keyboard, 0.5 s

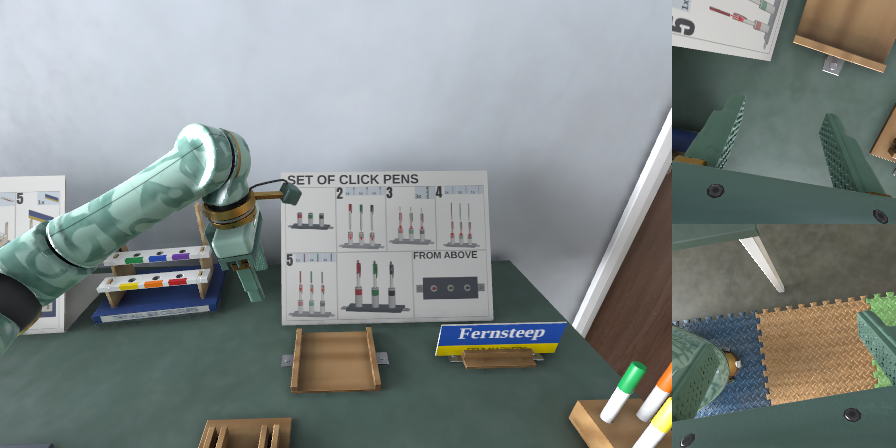R 513 314 -62, -4 91 42, 99 -1 11, 110. L -127 307 413, 13 98 14, 11 13 -99, 60. Base. Head 28 27. Camera 455, 0 45 89, 100 0 0

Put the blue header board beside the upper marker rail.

L> d112 r2 s27 k3 e1 j1
